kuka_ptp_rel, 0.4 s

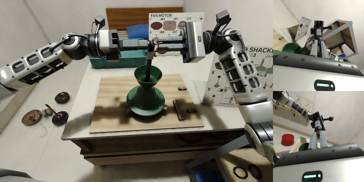R joints 47 20 -25 84 -59 79 -95, 464 -16 345, -21 98 0, 80 17 58, 10. L joints 52 51 -52 111 -43 32 -19, 452 39 345, 20 -98 0, -70 -14 70, 9. Torso joints 463. Base. Head 8 49. Camera 117 11 513, 65 10 -75, 15 -99 0

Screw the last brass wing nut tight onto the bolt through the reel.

R: PTP_REL {A1 0.03, A2 -0.23, A3 -0.19, A4 0.11, A5 -0.19, A6 -0.28, A7 0.10}
R: GRIP(0.2)
L: GRIP(0.2)
